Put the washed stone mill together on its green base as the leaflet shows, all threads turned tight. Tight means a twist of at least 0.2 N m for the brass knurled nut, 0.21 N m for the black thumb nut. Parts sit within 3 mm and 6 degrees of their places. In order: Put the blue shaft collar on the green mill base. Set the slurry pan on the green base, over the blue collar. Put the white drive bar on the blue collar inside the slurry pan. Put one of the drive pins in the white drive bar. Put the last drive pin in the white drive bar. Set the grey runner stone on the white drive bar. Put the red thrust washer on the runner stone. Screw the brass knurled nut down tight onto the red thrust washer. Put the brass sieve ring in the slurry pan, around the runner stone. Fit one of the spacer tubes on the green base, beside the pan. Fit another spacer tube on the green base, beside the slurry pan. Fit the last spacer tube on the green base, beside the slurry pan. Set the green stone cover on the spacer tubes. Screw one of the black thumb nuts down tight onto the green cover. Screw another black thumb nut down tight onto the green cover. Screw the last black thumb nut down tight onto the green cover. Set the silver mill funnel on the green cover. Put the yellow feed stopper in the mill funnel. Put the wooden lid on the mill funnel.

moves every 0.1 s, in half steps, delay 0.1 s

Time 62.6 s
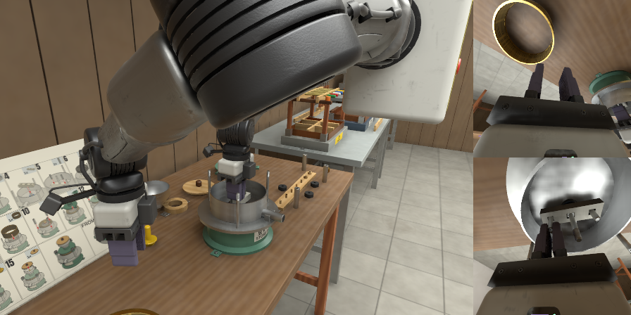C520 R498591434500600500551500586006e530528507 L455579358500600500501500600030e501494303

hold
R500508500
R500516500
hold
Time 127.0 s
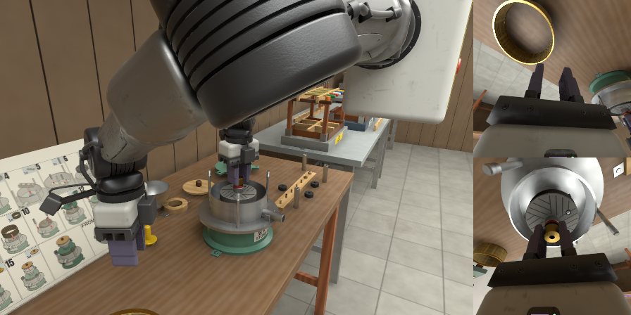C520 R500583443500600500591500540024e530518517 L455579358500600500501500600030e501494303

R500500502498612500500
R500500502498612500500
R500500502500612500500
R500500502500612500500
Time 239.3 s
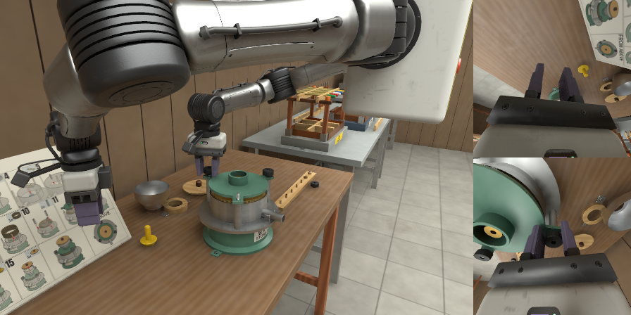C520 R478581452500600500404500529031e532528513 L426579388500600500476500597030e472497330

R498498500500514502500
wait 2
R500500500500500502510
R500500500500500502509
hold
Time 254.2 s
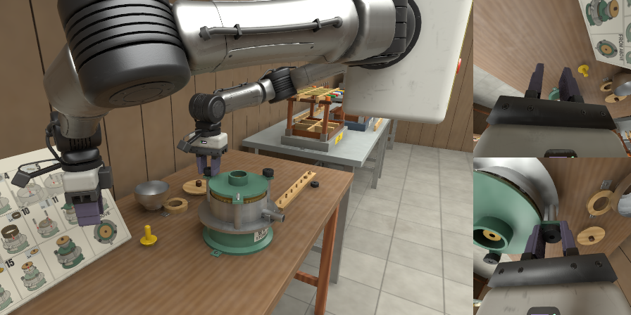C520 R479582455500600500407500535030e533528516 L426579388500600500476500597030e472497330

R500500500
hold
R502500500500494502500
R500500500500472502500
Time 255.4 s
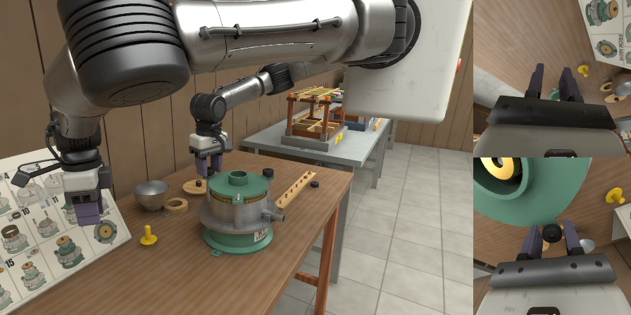C520 R479582455499600501441500419039e530520517 L426579388500600500476500597030e472497330

R500498500500388500500
R500500500502388498500e491478498
R500500500502388498500
R498500500502386500500
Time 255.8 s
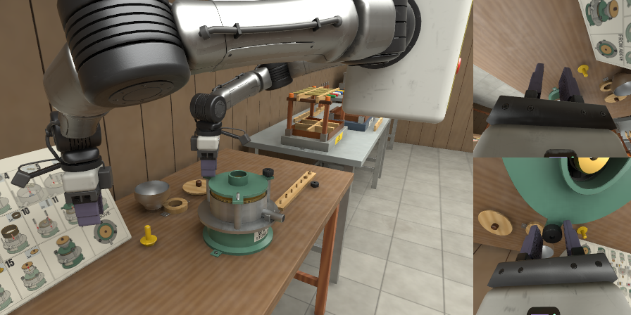C520 R479581455499600501520501402039e529515517 L426579388500600500476500597030e472497330

R500500500500386500500e494482499
R500500500500388500500
R500500500502388500500
R500500500502388500500
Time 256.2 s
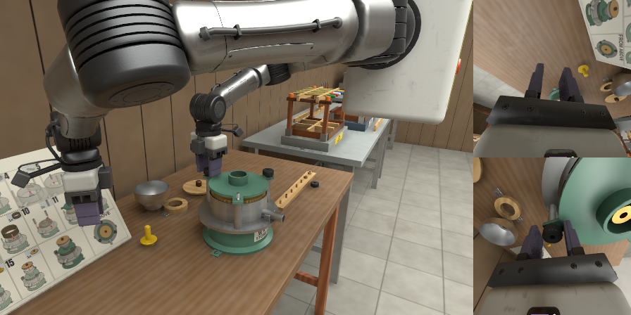C520 R479581455499600500586501449039e528512517 L426579388500600500476500597030e472497330

R500500498502388500500e495484497
R500500500502386500500
R500498500502386498500
R500500500500388498500e498486500
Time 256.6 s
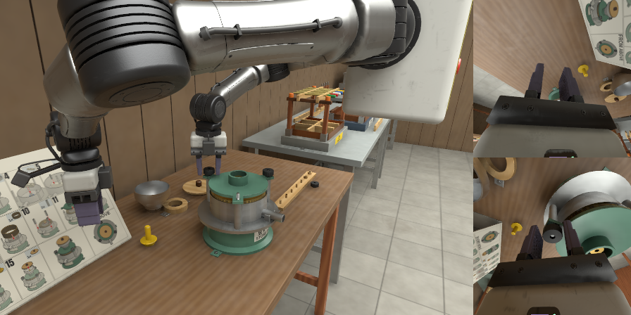C520 R479582455499600501595501530039e527510516 L426579388500600500476500597030e472497330

R500500500500388500500
R500500500502386500500
R500500500502386500500
R500500500500388500500e498488500
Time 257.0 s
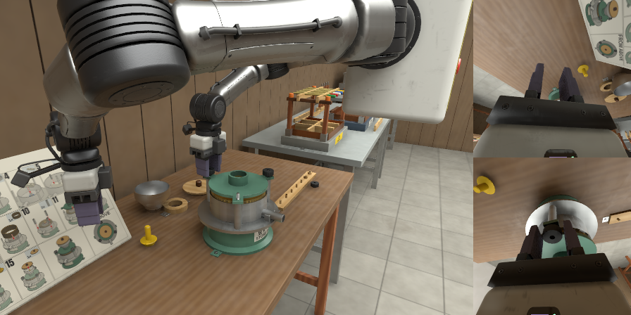C520 R479582455499600501541500591039e526508516 L426579388500600500476500597030e472497330

R500500502500392500500
R500500500502406500500
R500500500502428500461
R500500500500460500500
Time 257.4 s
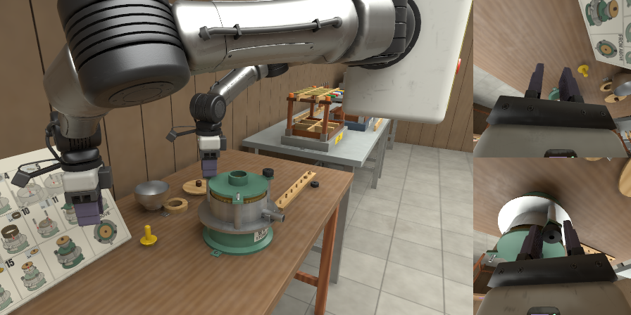C520 R479582455499600501470499595039e526506515 L426579388500600500476500597030e472497330

R500500500500486500500
hold
hold
hold
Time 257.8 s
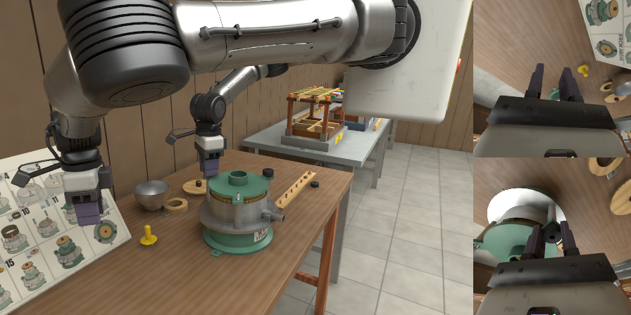C520 R479582455499600500459499591029e526506515 L426579388500600500476500597030e472497330

R500500500500504500500
R500500500500528500500e500498500
R500500500500556500500
R500500500498582500500
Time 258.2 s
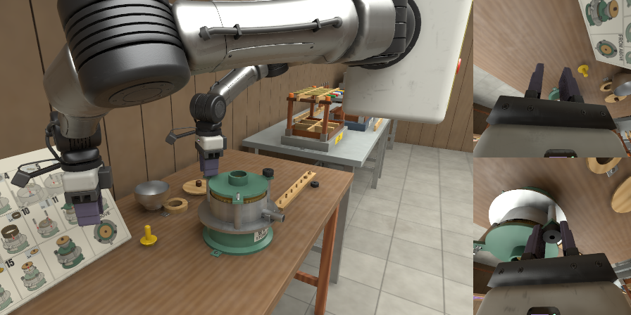C520 R479582455499600501472499596029e526506515 L426579388500600500476500597030e472497330

R500500500498602500500e503504504
R500500500498612500500
R500500500498612502500
R500500500498614502500e503508504
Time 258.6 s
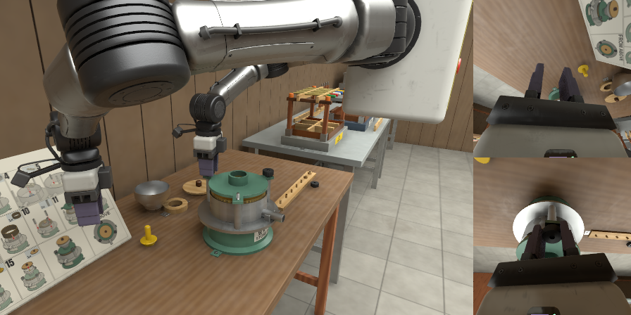C520 R479582455500600501545499589029e526508515 L426579388500600500476500597030e472497330

R500500500498614502500
R500500500498612502500
R500500500499612504500e506510507
R500500500499612504500
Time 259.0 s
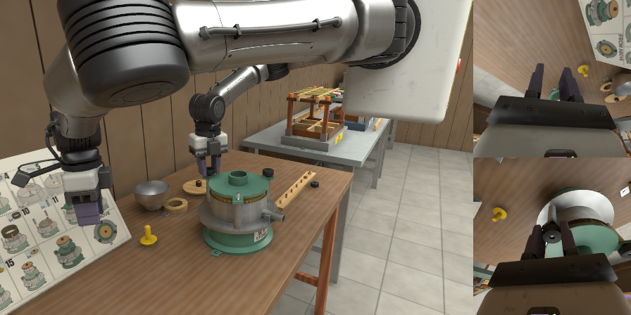C520 R479582455500600501596499527029e527510516 L426579388500600500476500597030e472497330

R500500500499614504500
R498500500499614504500e505510505
R498500500499612504500
R498500500499612504500
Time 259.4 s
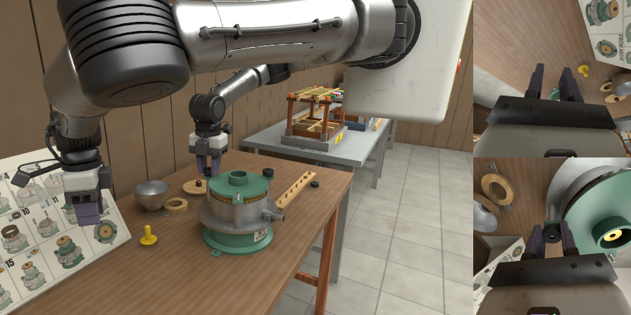C520 R479582455500600501585500447029e528513516 L426579388500600500476500597030e472497330

R498500500499614504500e505514503
R498500500499614504500
R498500500500612502500
R498500500500612502500e504516499
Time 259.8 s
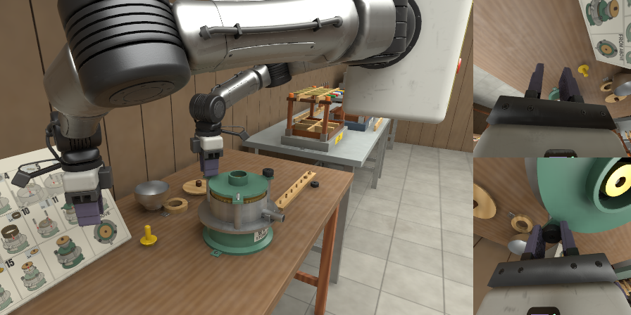C520 R479582455500600500517500402029e529517517 L426579388500600500476500597030e472497330

R498500500500614502500
R498500500500612502500
R498500500501612504500e506518501
R498500500501612504500
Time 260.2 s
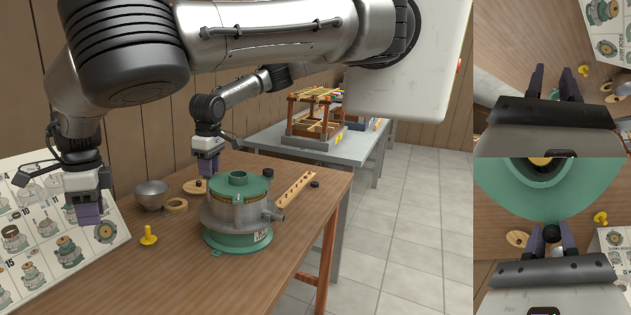C520 R479582455500600500439500421029e531521517 L426579388500600500476500597030e472497330

R498500500498614502500
R498500500498612502500e508520498
R498500500498608502500
R498500500499594504500
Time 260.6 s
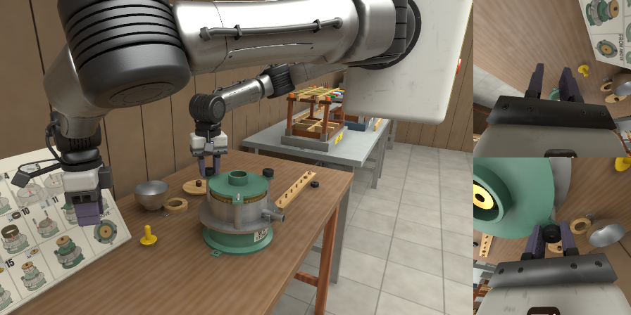C520 R479582455500600501400500492029e532525516 L426579388500600500476500597030e472497330

R498500500501572504500
R498500500501540504500
hold
R498500500500502502500
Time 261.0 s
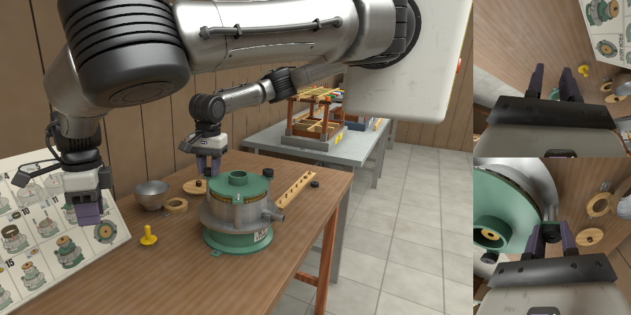C520 R479582455500600500406500535029e533528515 L426579388500600500476500597030e472497330

hold
hold
R498500500500500502510
hold
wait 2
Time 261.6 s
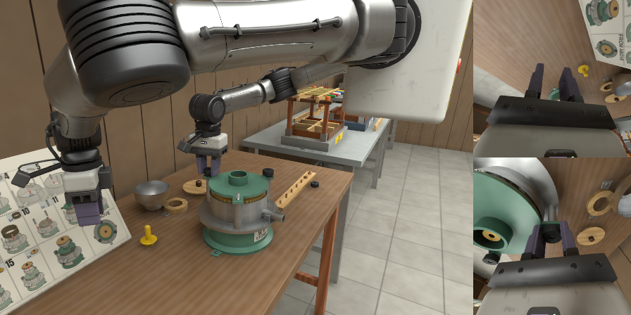C520 R479582455500600500406500535037e533528515 L426579388500600500476500597030e472497330

R502500500500496502500
R502500500500472502500
R500500500500444500500e493480506
R500498500500418500500
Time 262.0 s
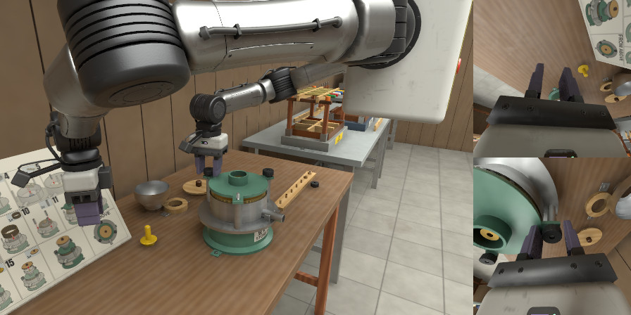C520 R479582455499600501402499522039e533526516 L426579388500600500476500597030e472497330

R500498500502398500500
R500500500502388500500
R500502500502386498500e490474500
R500500500502386498500
